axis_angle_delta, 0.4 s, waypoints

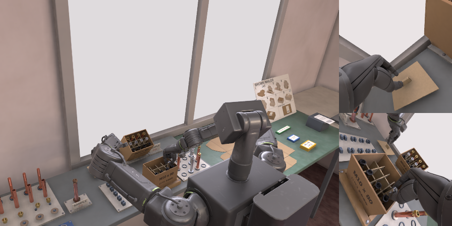R 506 -112 96, 5 0 -100, 92 38 4, 2, tips 13 28 104, 14 49 106, 6 37 53, -9 35 47, -18 35 43. L 724 125 64, 10 0 -100, -99 -10 -10, 9, tips 13 -24 105, 13 -54 106, 6 -36 63, -8 -34 56, -18 -33 50. Base. Camera -349 621 952, 68 -57 -46, -61 -79 8

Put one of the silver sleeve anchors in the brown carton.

right position: 0.0 -0.1 -0.5; rotation: 0.14 -0.98 -0.11 0.1; gripper: 0.6; thumb: 0.0 -0.3 0.0; index: 0.0 0.3 0.0; middle: 0.0 0.0 0.0; ring: 0.0 0.0 0.0; little: 0.0 0.0 0.0
left position: 0.0 0.0 0.0; thumb: 0.0 0.0 0.0; index: 0.0 0.0 0.0; middle: 0.0 0.0 0.0; ring: -0.1 0.0 0.0; little: 0.0 0.0 0.0
base: 0.0 0.0 0.0
